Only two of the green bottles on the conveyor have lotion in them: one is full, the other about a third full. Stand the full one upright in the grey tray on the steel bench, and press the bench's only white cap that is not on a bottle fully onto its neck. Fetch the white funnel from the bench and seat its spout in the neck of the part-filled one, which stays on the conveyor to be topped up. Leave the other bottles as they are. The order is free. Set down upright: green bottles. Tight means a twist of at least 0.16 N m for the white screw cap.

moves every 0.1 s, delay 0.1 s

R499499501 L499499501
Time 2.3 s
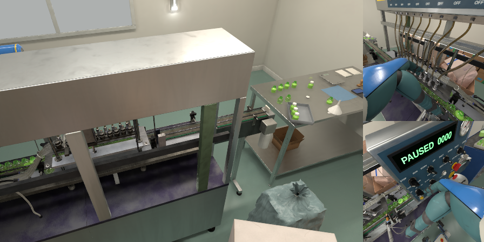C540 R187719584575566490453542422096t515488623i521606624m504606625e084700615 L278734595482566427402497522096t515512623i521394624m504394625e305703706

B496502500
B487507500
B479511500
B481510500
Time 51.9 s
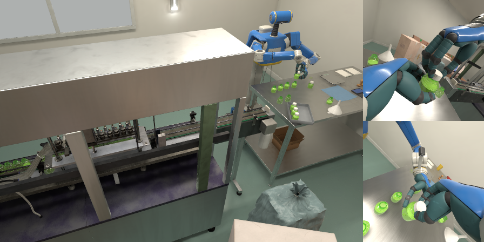C540 R782776777501600502596498526024t514523624i521563626m503563625e678735782 L783788777416534459456501590042t517484624i521427626m504427625e866789881

R500499501500547500500
R500499501501546500500
R499499501501546500500
R499499501501548501500
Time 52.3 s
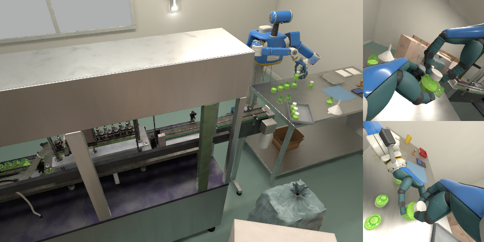C540 R782776777502600502595499468025t514523624i521563626m504563625e674726784 L783788777416534459457501590042t516484624i521427626m504427625e866789881

R499499501501549501500
R500499500501550501500e533482500
R500499501501551501500
R499499501501551501500
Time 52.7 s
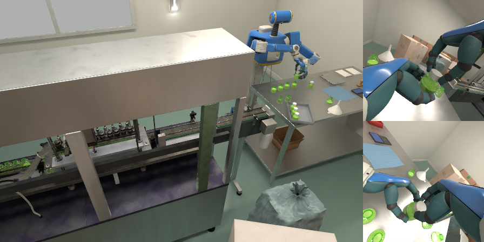C540 R782776776502600502543501410024t514524624i521563626m504563625e687716785 L783788777416534459456501590042t515484624i522427626m504427625e866789881

R499499501500550501500
R499499502501551501500e548492505
R499499502501550501500
R499498502501541501500e537491509
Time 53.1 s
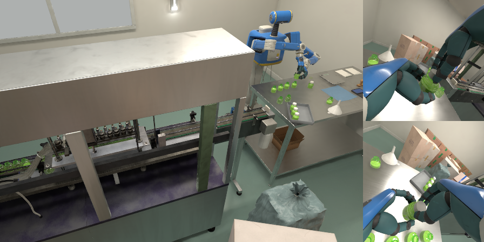C540 R782776776502600501473502404025t514523624i521563626m504563625e706714787 L783787777416534459456501590042t515484624i522427626m504427625e866789881

R498499503501531501500e528485512
R498498502500521500500e520483513
R498498502500515500500
R498498502501515500500e513491509
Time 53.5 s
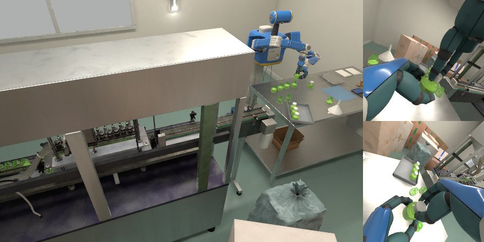C540 R782776776502600500441501419024t513524624i521563626m504563625e715708791 L784787777415534459457501590042t515484624i522427626m505427625e866789881

R498499501501518500500e516490510
R499499501501520500500t507523493e517489512
R499499502501520500500e518489513
R499498502501516500500e515491512 Lm500508497
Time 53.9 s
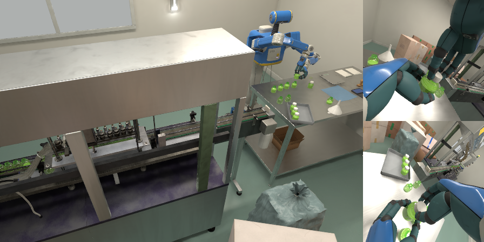C540 R781776776502600501424502435024t511524624i521562625m504564626e719705795 L783788777415534459457501590042t514484624i522427626m505426626e866789881

R499497502500512500500
R498498502500507500500t509524493
R498498501e503499502
R498498501501501499500 Lt507468492m500509498
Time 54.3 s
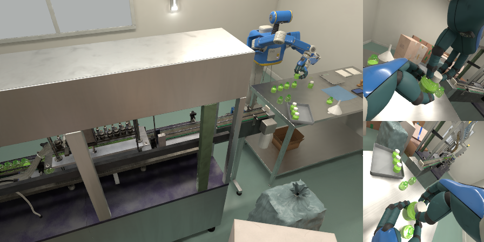C540 R782776777501600501415501447024t511524624i522562625m504564626e724702798 L784788777415534459457501590042t513484624i522427626m505426625e866788881

Rt511524493i499485495m500490496
hold
hold
Lt506469492i498523493
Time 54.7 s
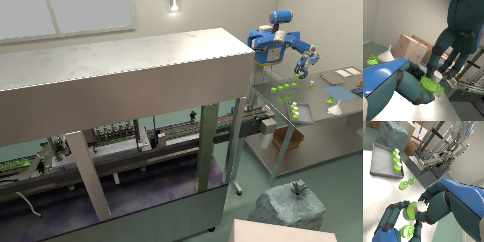C540 R781776777502600501415502447024t512524624i523562625m504563625e724702798 L784787777415534459457501590042t514484624i522427626m505427625e866788881

Lt505479496i498511498m500507498
Rt511524493 Lt503491501i499502501m500497501
Lt502507503i501480502m501485502
Lt500522500i502474500m501479501
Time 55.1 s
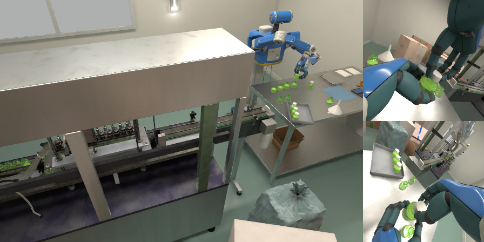C540 R782776777502600501415502447024t518523624i522563626m504561625e724702798 L784788777415534459457501590049t516485626i521421628m505421627e866789881

Rt504524493i498483494m501494497 Lt499523498i503477498m502475499
Lt499520496i502485496m501482498
Rt499524493m500496498 Lm501489498
hold
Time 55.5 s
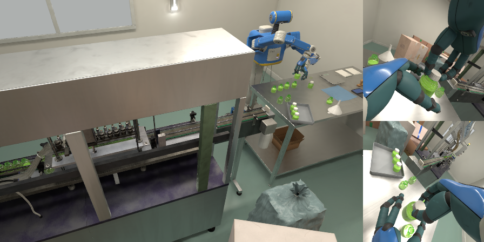C540 R782776777502600502415502447024t521523624i522563626m504560624e724702798 L784788777416534459456501590096t515509624i524398626m506397626e866789881

hold
Rt499517496i499487496m501497499
Rt499517496
hold
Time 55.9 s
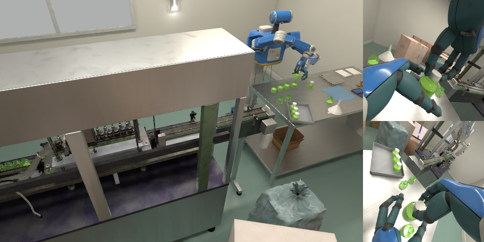C540 R782776777502600502415502447025t518523624i522563626m504562625e724702798 L784788777416534459456501590096t515512623i524398626m507394625e866789881

R498499499 L500498502
R493499494500496500500 L507497505
R487498488500492500500 L517494508
R481498482500487500500 L529491512
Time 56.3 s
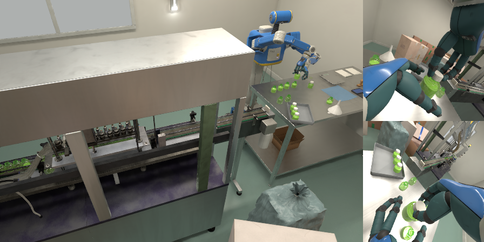C540 R779776774502600502418502443025t517523624i522563626m504562625e721701797 L787787779416534459456501590096t515512623i524398626m507394625e868786884

R479498478500484500500 L538489514500500498500t500488501i500505500m500508500
R480499476500483500500t499517496 L544488508500499494500t500484501i500510500m500513500
R484500475499483500500 L545488499500498489500t500485501m500512500e517444515
R489501474499483500500 L539490488500497485500t500489500m500512500
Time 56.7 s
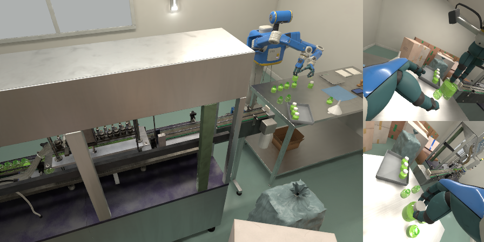C540 R772776764501600502434502425025t516523624i522563626m504562625e710701794 L805783782419541457455505589076t515498624i523408627m507406625e876767895

R493502473500483500500 L532492480500497482500i500506499m500506500
R496503473500483500500e489504495 L526494476500497481500i500503500m500505500
R499503473500483500500 L524494475500497481500i500504500m500504500
R500502474500483500500 L524494476500496481500t500499500i500499500m500501500
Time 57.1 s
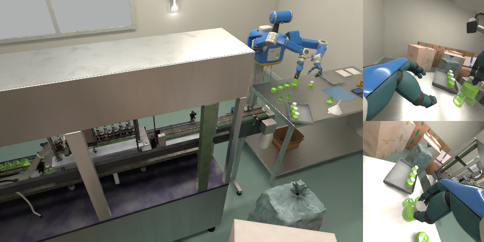C540 R771778752500600502455502411025t515523624i522563626m504562625e704703792 L819781772435560454454517587064t515491624i523412626m506413625e878756889

R500503475499483500500 L523494476501496482500t500491500i500503500m500503500
R500502475499483500500t502518496 L523494476500496481500t500499500m500502500
R500503474500483500500 L522495476500496481500t500494500i500503500m500504500
R501503474500483500500 L522495475500496481500t500504500m500501500
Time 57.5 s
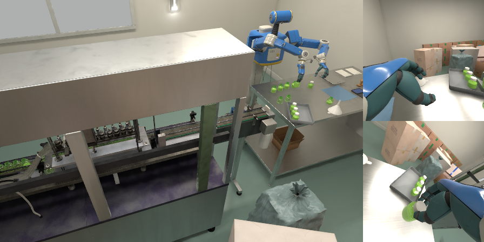C540 R772780741498600502478502402025t515523624i522563626m504562625e700707789 L830780761456575452456528585057t515487624i523415626m506416625e877753881

R500503474499483500500 L522495475500497481500m500499500
R500503475499483499500e494510495 L523495476500497481500e494494478
R500502475500483499500 L523495476500496481500m500499500e494494478
R500502475500483500500 L523495475500496482500
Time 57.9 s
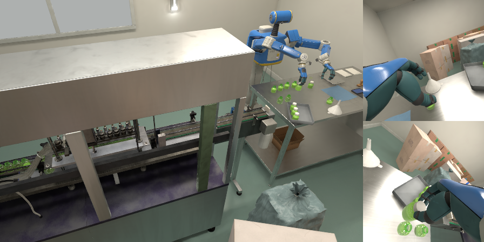C540 R772782731498600501500501400025t515523624i522563626m504562625e698710787 L840780752477584451460538584060t515490624i523416626m506416625e875751874

R500503474500483500500t502520495i498486495m500494498 L521497473500496482500
R501504474500483500500 L520499469500496481500
R501506473500483500500 L518503464500496482500
R501511473499483499500 L513508458500497485500
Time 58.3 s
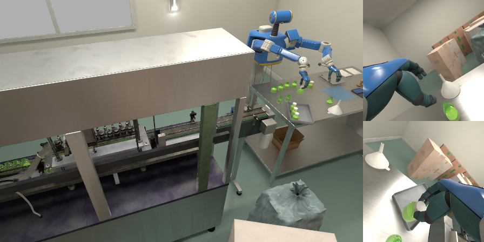C540 R773784719497600501527502404025t515523624i521563626m503562625e696718784 L851780737505587451468548582060t515491624i523416626m506416625e870751860

R501519473499484499500 L506513453500498488500e473509456
R502530476500488500500 L497519452500499492500e468510455
R502538480500492500500t502521494 L491521453499499496500
R503539486t503523493i499484494m501494497 L489521457
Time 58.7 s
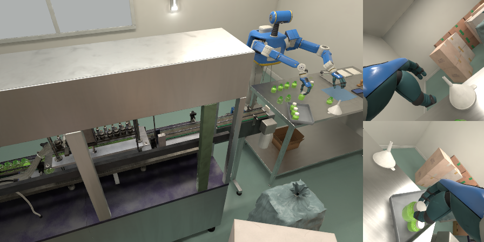C540 R775796708497600501544502410025t515523624i521563626m503562625e700731781 L853788717517586452472551581060t515491624i523416626m506416625e858755843

R502535491e517525498 L488518463
R501524495 L491513474
R500514498 L494507485
R500506501 L497502494
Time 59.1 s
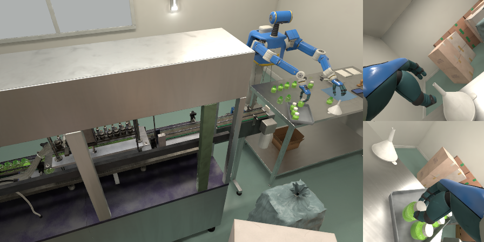C540 R775808704497600501545502411024t515524624i521563626m504562625e704737781 L850794705517586452472551581060t515491624i523416626m506416625e847758833

L498500499
hold
hold
R499498501
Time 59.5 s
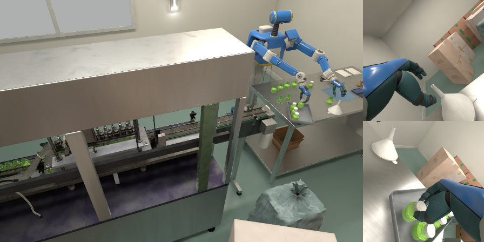C540 R776809704497600500545502411024t515524624i521563626m504562625e705739780 L849794704517586451472552581060t515491624i523416626m506416625e844759831

hold
Rt501522494
hold
hold
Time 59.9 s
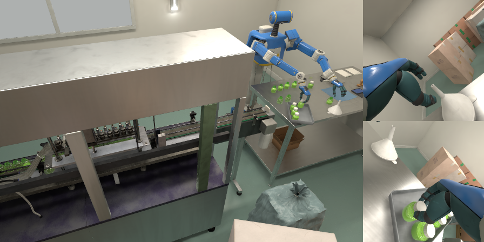C540 R776809704497600500545502411024t515523624i521563626m504563625e705739780 L849794704517586451472552581060t515491624i523416626m506416625e844759831

hold
R499501502 L501505499
R499504502499500499500t502521495i499485495m501494498 L502512496
R499507502499499498500t502520495i499486495 L502518492
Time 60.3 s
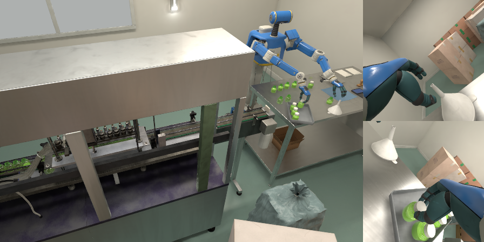C540 R776810704498600500545501411025t514523624i521563626m504563625e705740780 L850797703517586451472552581060t515491624i523416626m506416625e842760830

R498507502t502519495 L502521491t500497500i500503500m500503500
R498506502499500498500i500487496 L501520493t500495500i500501500m500502500
R499505502 L500517497t500498500i500502500m500502500
R499505502499500499500 L500513500t500494500i500502500m500503500
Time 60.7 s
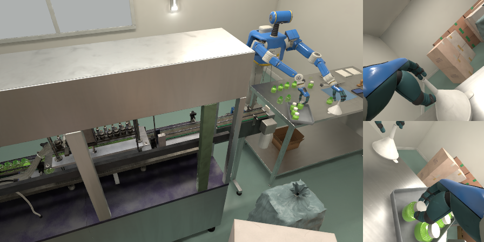C540 R776813704500600499545499411025t515523624i522563626m504563625e704741780 L851805699517586451472552581055t516487624i523417626m506417625e835763826

R499504502499500499500t502518496m500494498 L500510501t499500500i501500500m500501500
R499501502500500499500 L500506502i500501500
R499499502
hold
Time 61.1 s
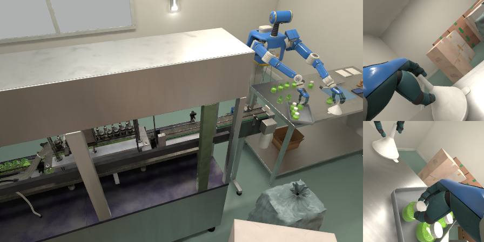C540 R775815704501600499546498411025t514523624i522563626m504563625e703742780 L851810699517586451472552581053t515487624i524418626m506419625e830765824

Rt502514497i499490497m500496499 Lt500495500i500505500m500505500
Rt501505499i499497499m500499499 Lt500495500
Rt500499500i500501500m500501500 Li500505500m500505500
Rt500497500i500503500m500503500 Lt500496500i500506500m500505500
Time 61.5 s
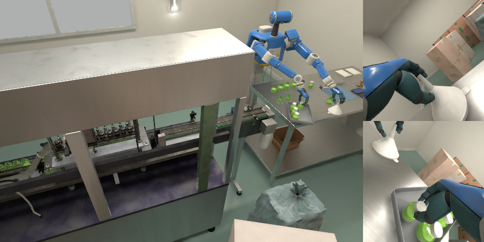C540 R775815704501600499546498411026t514523624i522564626m504563625e703742780 L851810699517586451472552581045t515483624i523423626m506423625e830765824

Rt500495500i500505500m500505500 Lt500496500i500506500m500505500
Rt501489500i500515499m501512499 Lt500496500i500506500m500505500
Rt501494500i499512499m500512500 Lt500496500i500506500m500505500
Rt501499500i499507500m500508500 Lt500496500i500506500m500505500
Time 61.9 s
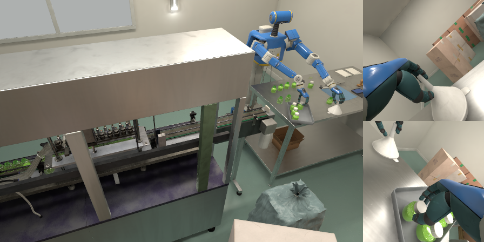C540 R775815704501600499546498411044t515515624i522575626m504572625e703742780 L851810699517586451472552581034t515479625i523430626m506429625e830765824

Ri499501500 Lt500495500i500506500m500505500
Rt500502500i500499500 Lt500495500i500506500m500505500
Lt500495500i500507500m500505500
Lt500495500i500507500m500505500
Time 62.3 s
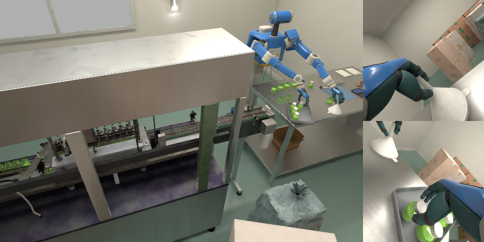C540 R775815704501600499546498411047t515516624i521578625m504578625e703742780 L851810699517586451472552581020t515473625i524439626m506436625e830765824

Lt500495500i500507500m500505500
Lt500499500i500502499m500502500
Lt501493498i499504498m500503498
Lt501486496i499506498m500506497
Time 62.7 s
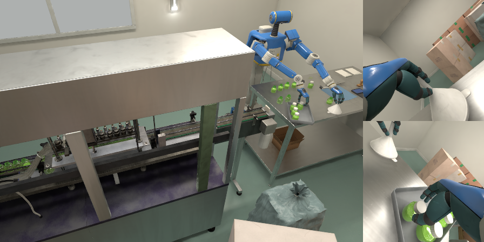C540 R775815704501600499546498411047t515516624i521577625m504578625e703742780 L851810699517586451472552581015t515471625i524443626m506439626e830765824

Lt502481494i498508497m500508496
hold
Lt501483494i498509497m499510496
hold
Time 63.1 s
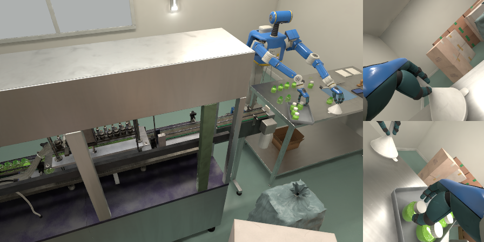C540 R775815704501600499546498411047t515516624i521577625m504578625e703742780 L851810699517586451472552581010t516467624i523445625m507439625e830765824

L499498503t501484495
Li499507497m500511495
hold
hold
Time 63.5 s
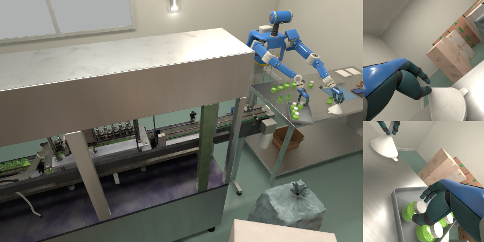C540 R775815704501600499546498411047t515516624i521577625m504578625e703742780 L851809699517586451472551581008t516466624i524447625m506439625e830765824

hold
Lt500485495i499505498m499512495
R500498502 L499499503
hold
hold
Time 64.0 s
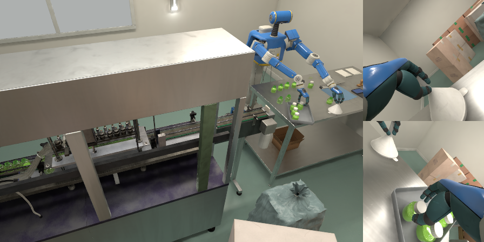C540 R775815705501600499546498411047t515516624i521577625m504578625e703742780 L851809699517586451472552581008t516466623i524447624m506439625e830765824

Lt499491497i499502499m500510496
hold
R500495501 L498493503
R500487501 L498485504
R498477502499500499500t500488500i500512500m500512500 L498472506
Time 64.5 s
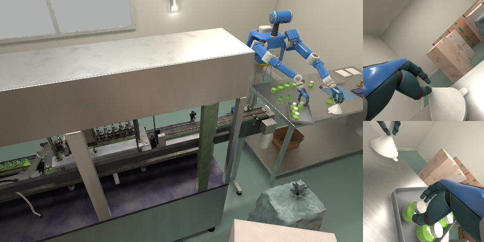C540 R775815705501600499546498411047t515516624i521577625m504578625e703742780 L851809699517586451472551581009t516466624i524447625m506439625e831765825

R495467504t500476500i500524500m500522500 L497459509e522480507
R488462509498500497500t500477499i500523499m500524500 L494451515
R478461516496501493500t500484498m500517500 L492449523t500489497
R469464521495502490500i500507498e448471508 L490450529t500490497i499501500m499508496
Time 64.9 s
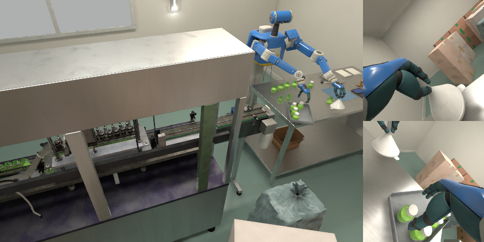C540 R773801706505600496545495411093t515493624i521601625m504601626e692731781 L849792703517586451472552581008t516467624i524447624m506440625e845756831

R465466524494502488500t500496499i500504499e445472513 L487451532500501501500t500488497i499502500m499509496
R467470526495501487500 L484457534499501505500t500486496i499503499m499510496
R469472528497501486500 L480463537497501510500t500485495i499504498m500510495
R474475528500501485500 L478473538496500514500e523493525
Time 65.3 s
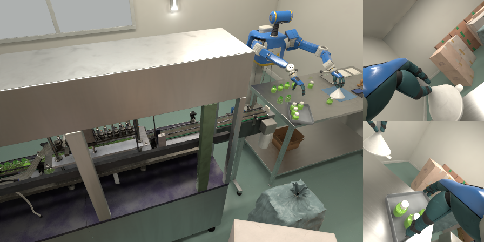C540 R760788715522597488541480411096t515488623i522606624m504606626e667722787 L844773716513585450470552580007t516466624i523447625m505440625e858750842

R480480526503500485500 L477484536496500517500t500484495i499505499m500512495
R487484525506499484500 L477492533495501518500
R492488523507499484500 L477498530494501519500
R495491522508499485500 L478500528494500519500
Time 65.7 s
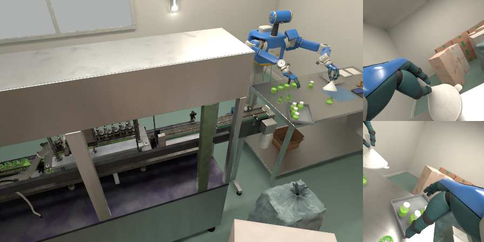C540 R753780726543590492535475410096t515487623i522606624m504606626e652723795 L833767730493582443459549577007t516466624i523448625m506441625e865752852

R498494521509499486500 L479501528495500519500
R499495521509498486500 L478501528494501519500t499489496i500501499m500508496
R500496521509498485500 L477502529494501519500e507520519
R501496520509498485500 L478502529494501518500t499487495m500509496e506520519
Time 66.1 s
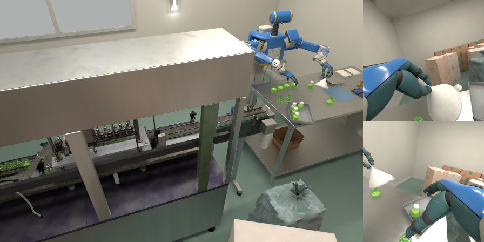C540 R752777735561579504533480408096t515487623i522606624m504606626e645724799 L823768741471572437446543573007t516467624i524448625m506441625e869760861

R501496520510498486500 L478502528494501518500t498488496m499508497e504522518
R501496521509498486500 L478502527494501518500e501525516
R501496521509499486500e490509506 L477502528494500519500i499501500e499528516
R501497522509499486500e485525506 L477502528495500519500
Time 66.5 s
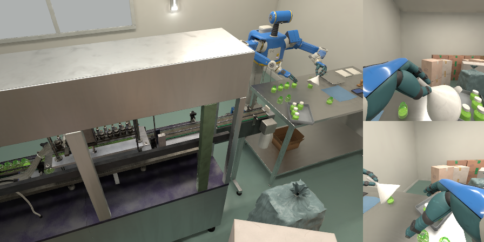C540 R753775742574566514531485406096t515487623i522606624m504606626e643724802 L814768751456559432438535570007t515466624i524448625m506440625e870767866

R502497522509498486500e483537506 L476502528495501518500
R501497521510498485500e485542506 L476502528494501518500
R501496521510498485500e486542508 L476503527494500518500
R502496521509498486500 L477503527494500519500
